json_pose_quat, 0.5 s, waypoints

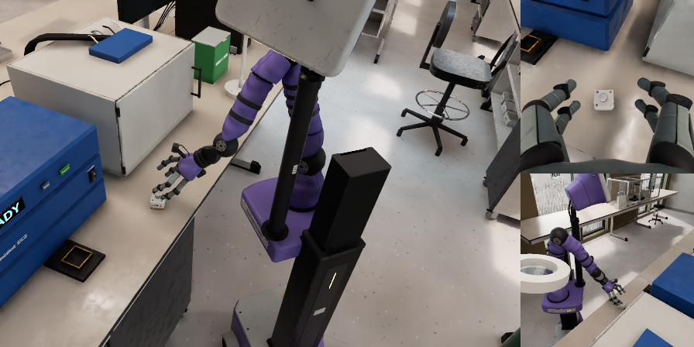R 177 453 100, 28 69 -67, 93 -37 1, 88, tips 18 -52 147, 18 52 146, -18 52 146, -18 -52 146. Camera -805 699 1031, 65 -40 -65, -41 -90 13
{"arm": {"position": [0.177, 0.453, 0.100], "rotation": [0.225, -0.755, -0.513, -0.341], "gripper": 0.088, "thumb": [0.018, -0.052, 0.147], "index": [0.018, 0.052, 0.146], "middle": [-0.018, 0.052, 0.146], "ring": [-0.018, -0.052, 0.146]}}

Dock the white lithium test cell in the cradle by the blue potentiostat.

{"arm": {"position": [0.171, 0.450, 0.085], "rotation": [0.220, -0.759, -0.519, -0.327], "thumb": [0.018, -0.052, 0.146]}}
